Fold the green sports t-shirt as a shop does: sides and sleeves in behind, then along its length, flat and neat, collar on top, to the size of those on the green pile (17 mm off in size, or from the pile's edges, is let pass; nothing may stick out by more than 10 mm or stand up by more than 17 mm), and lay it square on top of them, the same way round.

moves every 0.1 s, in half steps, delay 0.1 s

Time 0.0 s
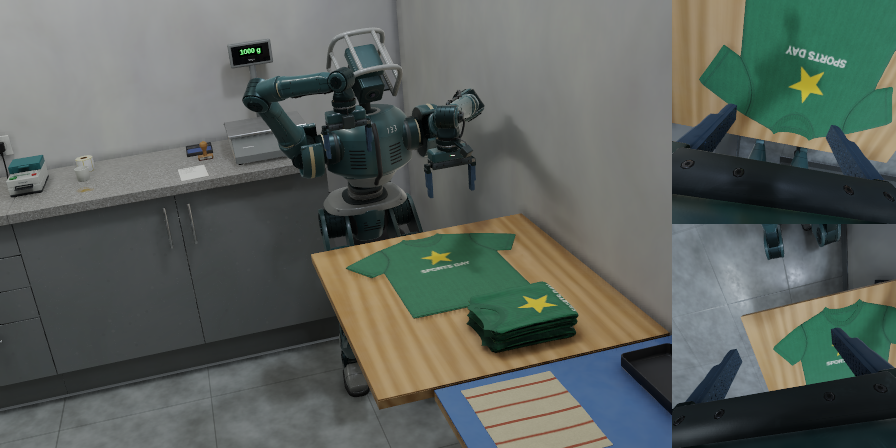C522 R493665778501600500597499522110e429624815 L560690745500600499402500478110e585649815

hold
R500496500 L500498500
R500488500e500488500 L500490500e500488500
R500478500e500476500 L500478500e500476500
R500468500e500466500 L500466500e500466500
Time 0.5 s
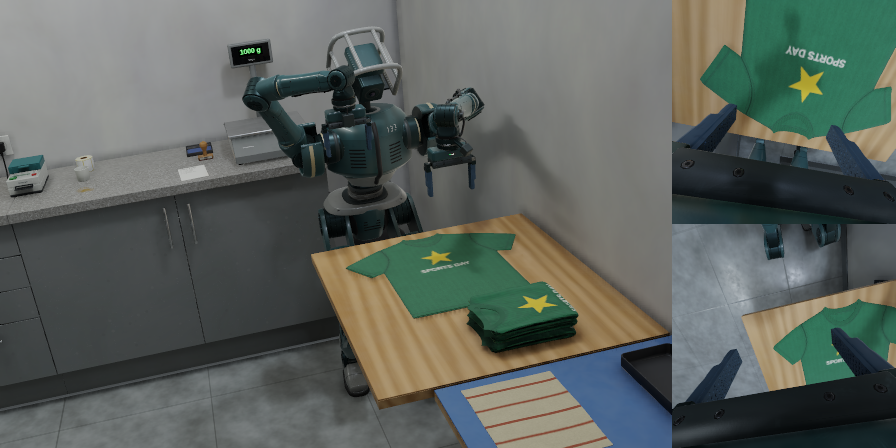C522 R493663778501600500597499522110e429623815 L560688745500600500402500478110e585648815

R500460500e500462500 L500458500e500462500
R500450500e502458500 L500450500e496458500
R500452500e502458500 L500452500e496458500
R500454500e500458500 L500454500e498458500
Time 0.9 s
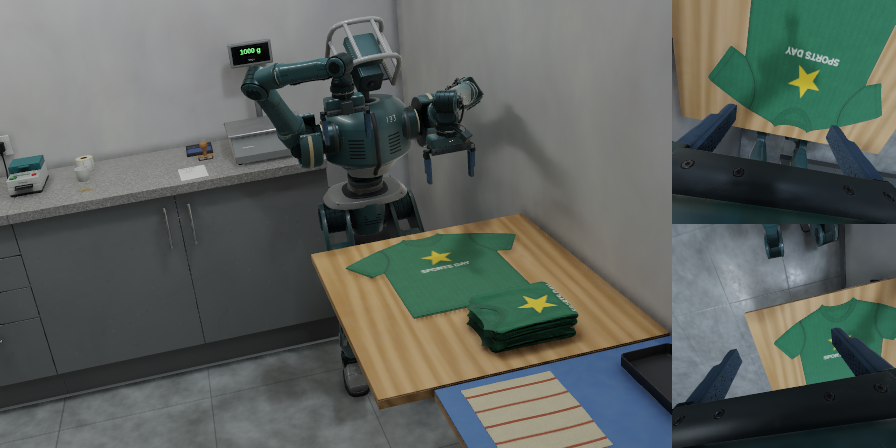C522 R493653778501600500598499522110e430614815 L560678745500600499402500478110e585639815

R500458500e500458500 L500458500e500458500
R500460500e500458500 L500460500e500458500
R500460500e500458500 L500460500e500460500
R500460500e500460500 L500460500e502460500
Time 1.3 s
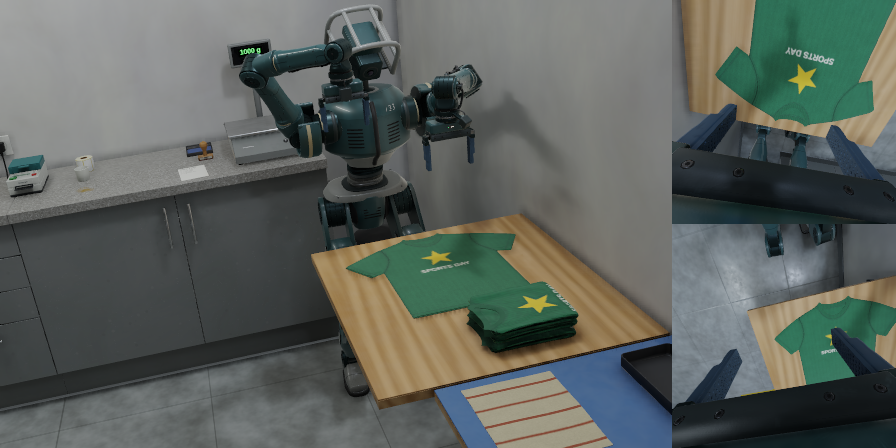C522 R493644778501600500597499522110e430605815 L560669745500600500402500478110e584630815

R500460500e500460500 L500460500e500460500
R500462500e498460500 L500462500e500460500
R500462500e500460500 L500462500e500460500
R500460500e500460500 L500460500e500460500
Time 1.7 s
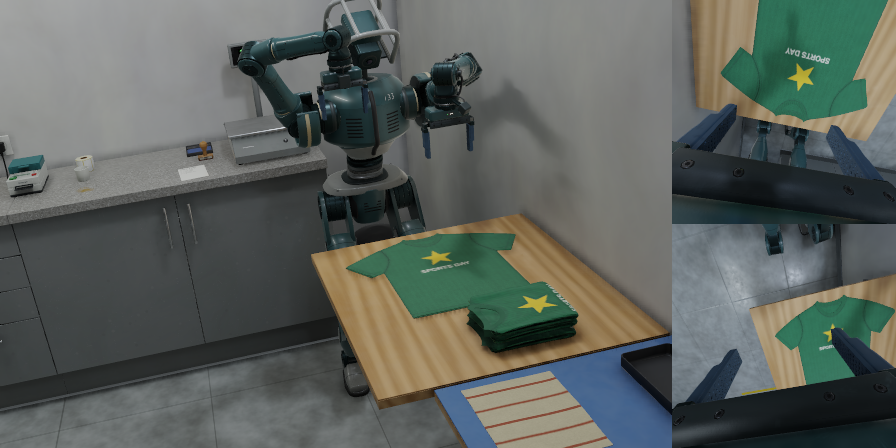C522 R493635778501600500597499522110e430596815 L560660745500600500402500478110e584621815

R500460500e500460500 L500460500e500460500
R500462500e500460500 L500462500e500460500
R500460500e500460500 L500460500e500460500
R500460500e500460500 L500460500e500460500
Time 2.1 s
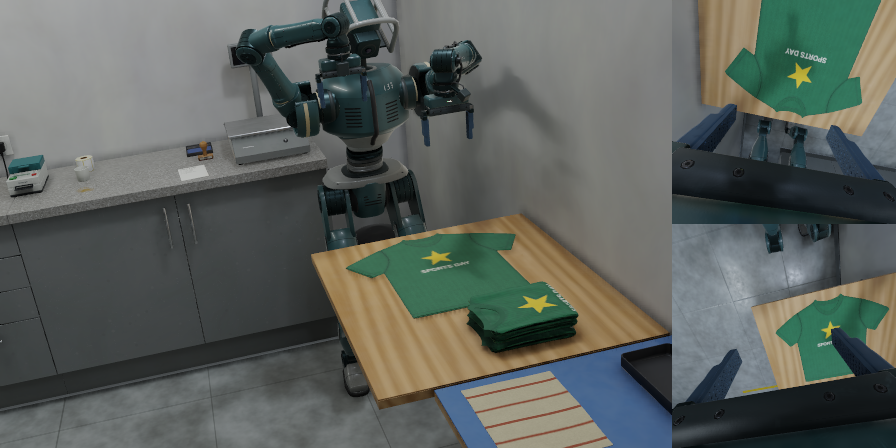C522 R493626778501600500598499522110e430587815 L560652745500600500402500478110e584612815

R500462500e500460500 L500462500e500462500
R500462500e500460500 L500462500e500462500
R500464500e498462498 L500464500e502462500
R500474500e496462498 L500474500e506464500
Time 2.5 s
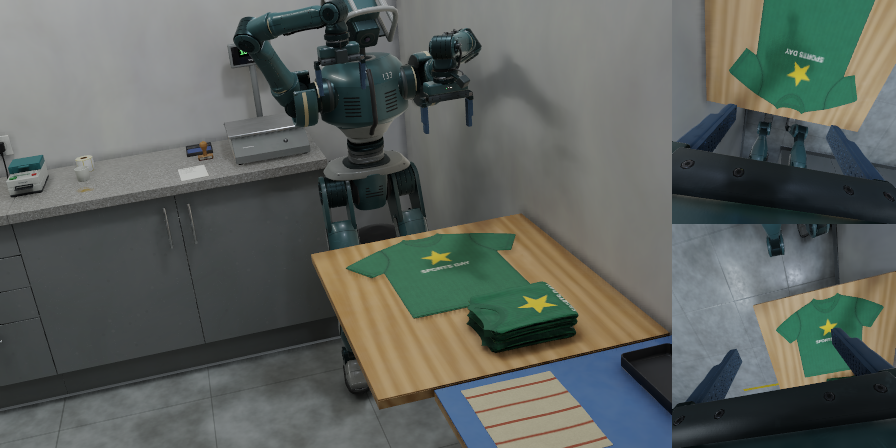C522 R493618778501600500597499522110e430579815 L560643745500600500402500478110e584604815

R500486500e496476498 L500486500e504476500
hold
hold
hold
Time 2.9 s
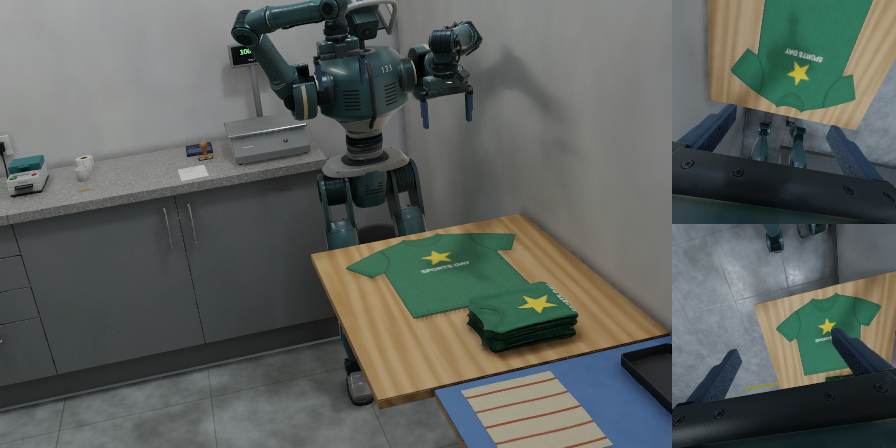C522 R493615778501600500597499522110e429574815 L560640745500600500402500478110e585598815

hold
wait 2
B500498500
B501496500
B501494500
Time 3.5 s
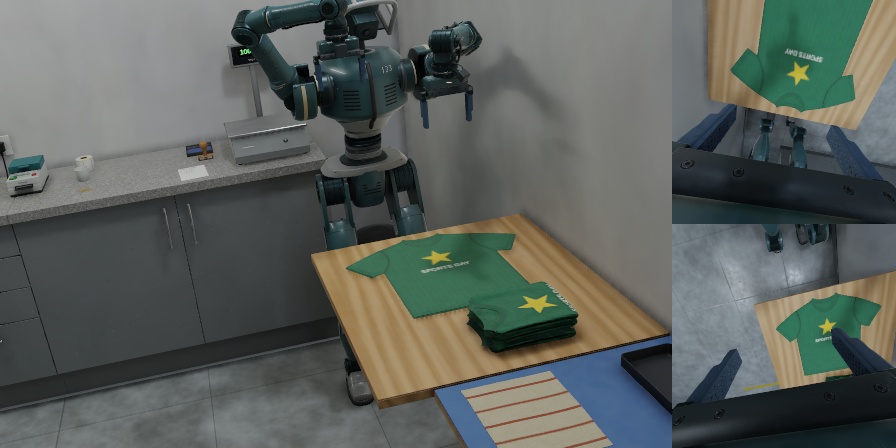C522 R493615778501600500597499522110e429574815 L560640745500600500402500478110e585598815

B501491500
B502489500
B503487500
B503485500
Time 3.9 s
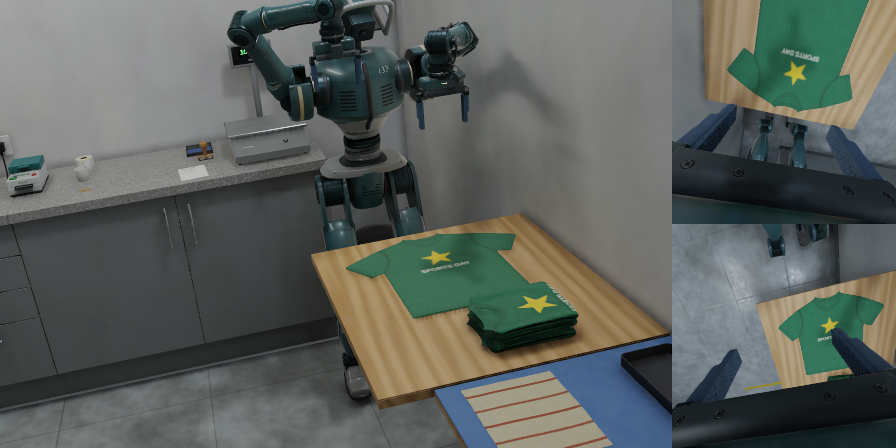C522 R490615777501600500597499522110e426574813 L557640744500600499402500478110e581598814

B503482500
B503480500
B503478500
B504476500
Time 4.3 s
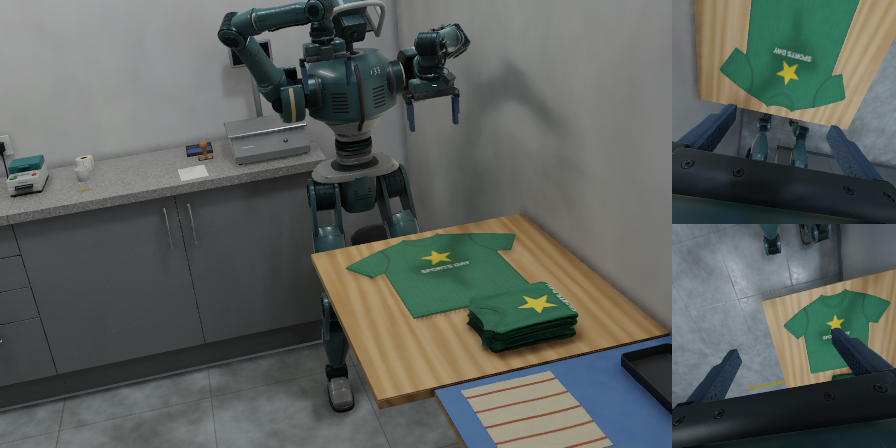C522 R483615773501600500597499522110e418574810 L550640741500600500402500478110e574598811

B504475500
B505473501
B505471501
B505469500
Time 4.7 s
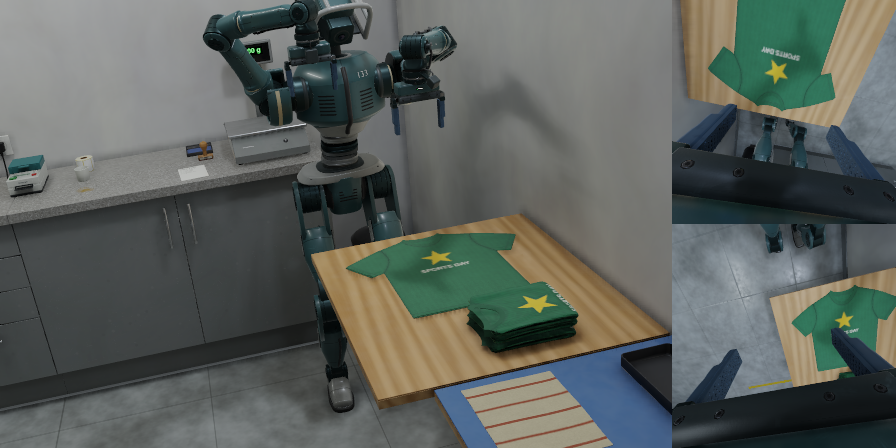C522 R471615769501600500597499522110e405574805 L538640736500600499402500478110e561598806

B505468500
B506467500
B506466500
B506465500
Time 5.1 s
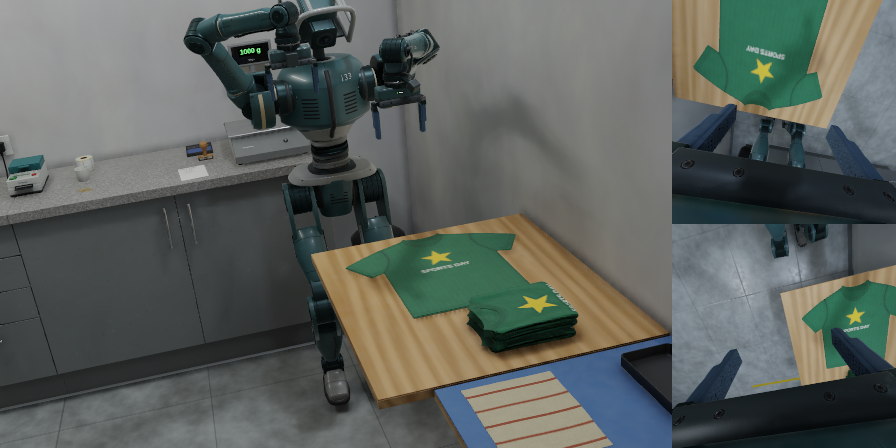C522 R459615764501600500597499522110e395574800 L526640731500600499402500478110e551598801

B506463500
B506462500
B506462500
B506461501
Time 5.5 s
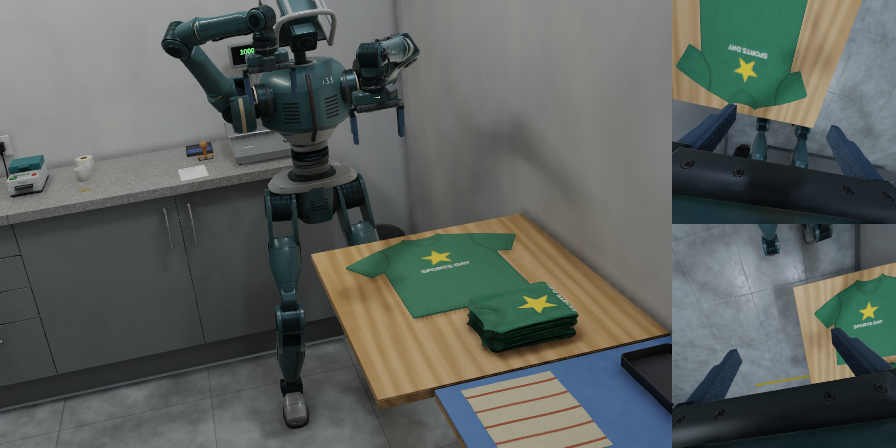C522 R444615758501600500597499522110e380574794 L511640725500600500402500478110e536598795

B507461501
B507460500
B507460500
B506460500
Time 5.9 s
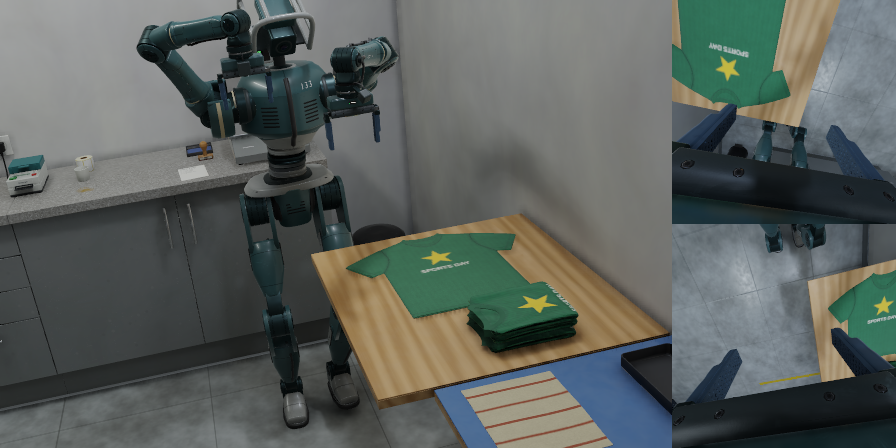C522 R428615751501600500597499523110e364574787 L495640718500600500402500478110e520598789

B506461500
B507461500
B507461500
B507461500
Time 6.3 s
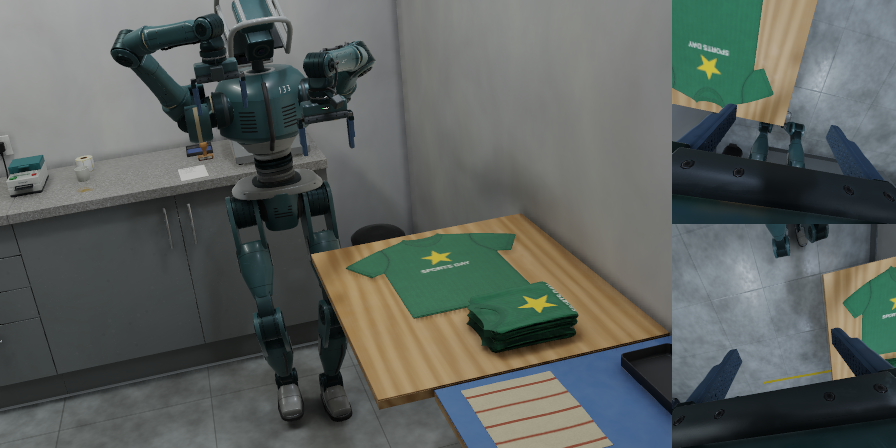C522 R411615744501600500597499523110e347574781 L479640712500600499402500478110e503598782

B506462500
B506462501
B506463501
B506465500
